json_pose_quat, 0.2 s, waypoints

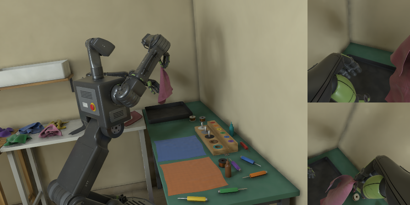R 548 25 388, 6 12 -99, 97 -25 3, 0, tips 16 47 123, 22 54 127, 3 45 125, -13 47 122, -28 49 109. L 584 152 186, 0 -61 -79, -100 0 0, 50, tips 15 -14 124, 21 -79 125, 4 -80 125, -13 -80 121, -28 -82 110. Base. Camera -694 -1220 663, 64 71 -29, 71 -69 -12
{"right": {"position": [0.548, 0.025, 0.388], "rotation": [0.030, -0.788, -0.612, -0.063], "gripper": 0.000, "thumb": [0.016, 0.047, 0.123], "index": [0.022, 0.054, 0.127], "middle": [0.003, 0.045, 0.125], "ring": [-0.013, 0.047, 0.122], "little": [-0.028, 0.049, 0.109]}, "left": {"position": [0.584, 0.152, 0.186], "rotation": [0.230, 0.668, -0.669, 0.229], "gripper": 0.050, "thumb": [0.015, -0.014, 0.124], "index": [0.021, -0.079, 0.125], "middle": [0.004, -0.080, 0.125], "ring": [-0.013, -0.080, 0.121], "little": [-0.028, -0.082, 0.110]}, "base": [0.000, 0.000, 0.000]}

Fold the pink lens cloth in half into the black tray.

{"right": {"rotation": [0.030, -0.788, -0.612, -0.062], "gripper": 0.001, "thumb": [0.021, 0.082, 0.100], "index": [0.018, 0.026, 0.113], "middle": [0.006, 0.035, 0.119], "ring": [-0.012, 0.048, 0.122]}, "left": {"position": [0.585, 0.171, 0.187], "rotation": [0.241, 0.668, -0.663, 0.238], "index": [0.021, -0.080, 0.125], "little": [-0.028, -0.081, 0.109]}}
